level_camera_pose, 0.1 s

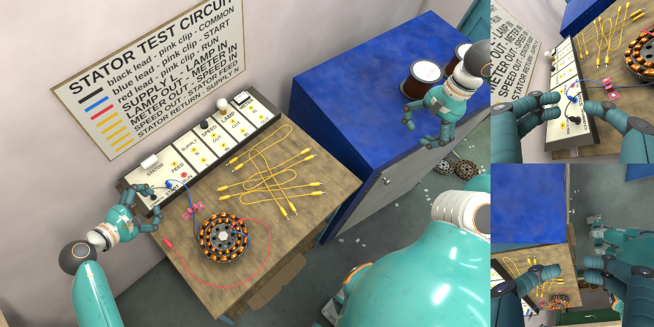R 407 730 454, -21 97 -15, 56 -1 -83, 29, tips 0 -24 129, 12 22 130, -12 22 130. L -263 812 325, 45 49 74, 40 64 -66, 29, tips 0 23 129, 12 -23 131, -12 -22 131. Base. Camera 942, -3 88 46, 100 3 0
R602682364479597485556499417029t500500500i500500500m500500500 L434703331545549574540564434029t500500500i500500500m500500500 B500500500

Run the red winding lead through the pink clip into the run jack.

R602682363479597486556500417029t500499500 L435703327541564565518564425029
